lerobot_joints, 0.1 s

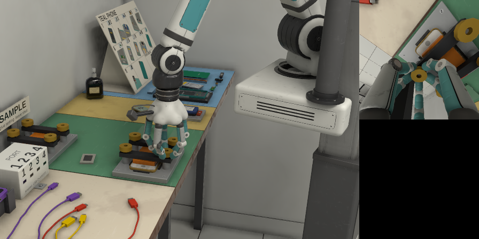R joints -51 24 130 0 25 136, 306 304 65, 0 0 -100, 8 -100 0, 28, tips 0 -22 146, 22 -7 146, 13 17 146, -13 18 146, -22 -6 146. Torso joints 723. Base. Camera -336 1358 654, 46 -80 -37, -86 -51 3
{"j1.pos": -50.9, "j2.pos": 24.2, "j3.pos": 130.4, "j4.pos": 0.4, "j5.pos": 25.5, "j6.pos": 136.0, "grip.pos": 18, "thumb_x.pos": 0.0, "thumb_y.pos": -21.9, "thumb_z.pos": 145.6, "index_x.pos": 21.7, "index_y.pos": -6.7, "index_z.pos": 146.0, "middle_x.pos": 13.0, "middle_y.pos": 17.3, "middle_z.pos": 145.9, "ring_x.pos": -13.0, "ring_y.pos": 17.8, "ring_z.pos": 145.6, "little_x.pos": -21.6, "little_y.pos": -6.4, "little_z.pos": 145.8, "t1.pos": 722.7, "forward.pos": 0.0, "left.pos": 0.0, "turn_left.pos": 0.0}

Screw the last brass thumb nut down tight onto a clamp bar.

{"j1.pos": -51.2, "j2.pos": 23.8, "j3.pos": 130.6, "j4.pos": -0.5, "j5.pos": 25.5, "j6.pos": 164.1, "grip.pos": 8, "thumb_x.pos": 0.0, "thumb_y.pos": -15.3, "thumb_z.pos": 142.3, "index_x.pos": 10.7, "index_y.pos": -3.7, "index_z.pos": 140.0, "middle_x.pos": 5.0, "middle_y.pos": 9.3, "middle_z.pos": 139.9, "ring_x.pos": -7.0, "ring_y.pos": 9.9, "ring_z.pos": 140.8, "little_x.pos": -11.0, "little_y.pos": -4.6, "little_z.pos": 141.0, "t1.pos": 723.0, "forward.pos": -0.2, "left.pos": 0.0, "turn_left.pos": 0.0}
